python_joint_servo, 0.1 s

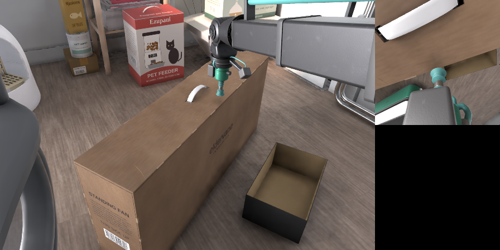R joints -37 76 174 174 0 -76 -30, 691 484 395, 0 0 -100, 92 -39 0, 40. Torso joints 285. Camera -74 332 839, 77 26 -59, 32 -95 0
arm.servo_j([-0.646, 1.331, 0.174, 0.174, -0.002, -1.332, -0.521])
arm.gripper.move(0.040)
torso.move(0.285)

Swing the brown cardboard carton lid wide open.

arm.servo_j([-0.652, 1.316, 0.178, 0.178, -0.003, -1.318, -0.516])
arm.gripper.move(0.000)
